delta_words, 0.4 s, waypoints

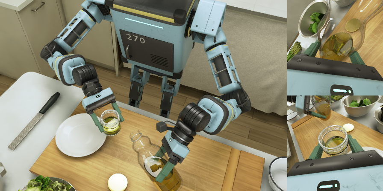R -108 807 552, 50 44 -75, -83 -1 -56, 71. L 51 810 377, -55 65 -52, -13 55 82, 84. Camera 1910, 1 76 65, 100 -1 0

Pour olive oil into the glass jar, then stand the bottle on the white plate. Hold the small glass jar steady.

R left 76 up 44 away 30 tipaway 2 ccw 1 tipleft 9 close 10 L left 76 up 16 away 13 tipaway 11 tipleft 14 close 10
